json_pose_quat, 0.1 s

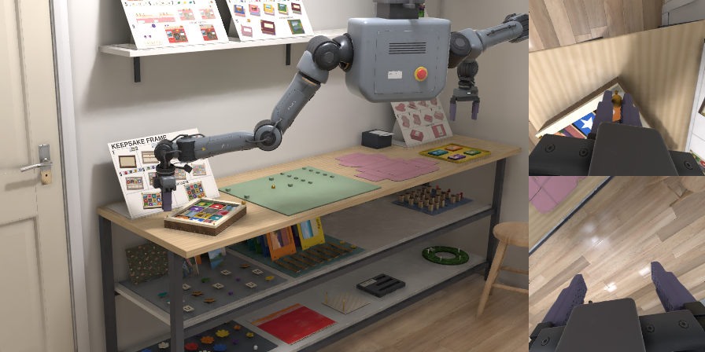R 389 -533 304, 0 0 -100, 0 -100 0, 94. L 176 772 80, 0 0 -100, 99 11 0, 15. Base. Camera -2229 1108 908, 92 -27 -28, -28 -96 1
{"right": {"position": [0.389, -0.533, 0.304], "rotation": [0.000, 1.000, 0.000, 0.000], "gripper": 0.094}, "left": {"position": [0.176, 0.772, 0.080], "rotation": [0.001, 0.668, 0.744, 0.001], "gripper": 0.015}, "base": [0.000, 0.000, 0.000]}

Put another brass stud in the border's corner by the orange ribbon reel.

{"left": {"position": [0.175, 0.772, 0.073], "gripper": 0.000}}
